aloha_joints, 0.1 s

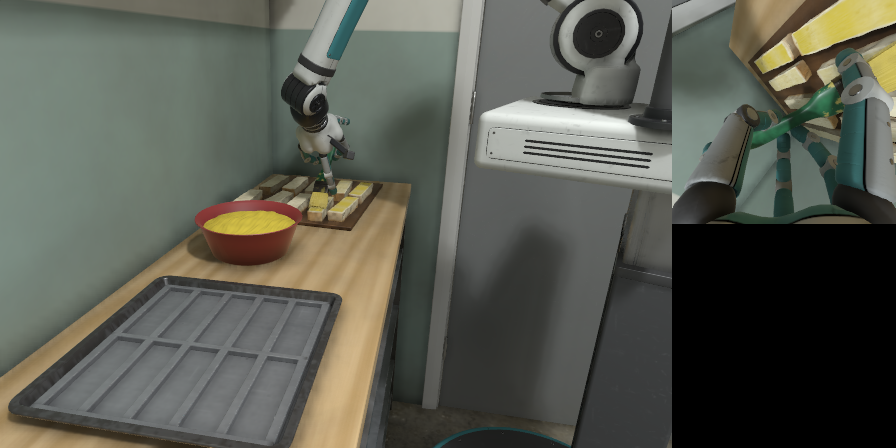R joints -12 43 110 -74 52 55, 598 -77 957, 24 -73 -64, 95 32 0, 18, tips 0 -17 147, 89 -29 145, 10 13 146, -11 14 147, -96 -31 142. Torso joints 764. Base. Camera -25 902 1205, 49 -80 -34, -85 -52 2
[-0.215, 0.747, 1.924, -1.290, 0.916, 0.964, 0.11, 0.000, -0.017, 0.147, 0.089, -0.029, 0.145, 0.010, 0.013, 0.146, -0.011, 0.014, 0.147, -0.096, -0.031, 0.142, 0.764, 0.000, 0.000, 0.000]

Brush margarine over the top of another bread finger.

[-0.136, 0.755, 1.908, -1.350, 0.883, 0.946, 0.02, 0.000, 0.014, 0.125, 0.090, -0.030, 0.145, 0.012, -0.008, 0.137, -0.013, -0.010, 0.135, -0.096, -0.031, 0.143, 0.764, 0.000, 0.000, 0.000]
